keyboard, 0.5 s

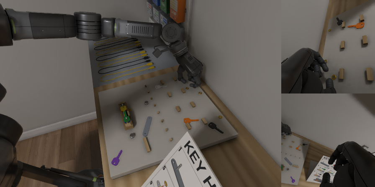R -175 -29 249, 0 100 0, 100 0 1, 11, tips 18 29 106, 17 65 108, 6 44 74, -10 40 66, -21 39 60. L 140 491 520, 0 100 1, -72 0 70, 8, tips 17 -30 106, 18 -63 107, 6 -43 74, -10 -40 66, -21 -39 59. Base. Camera 533, -8 70 71, 99 12 0

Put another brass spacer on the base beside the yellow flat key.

L> a1 f12 w1 x1
